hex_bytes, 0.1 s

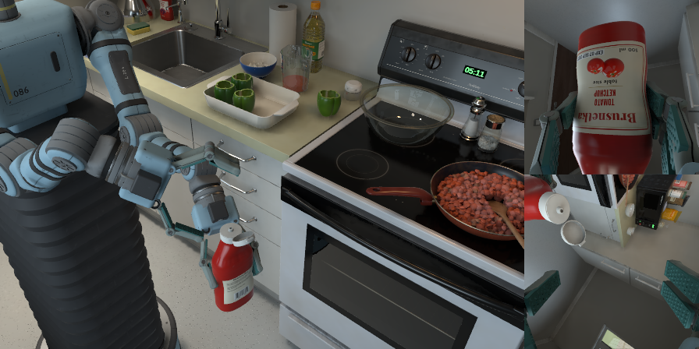R -66 492 574, 88 47 -2, 46 -85 26, 120. L -55 712 625, 33 55 -77, 92 0 39, 76. Camera 867, 0 60 80, 100 0 0

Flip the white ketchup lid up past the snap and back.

7D37987358008008000008718D074C75B7F07A772B
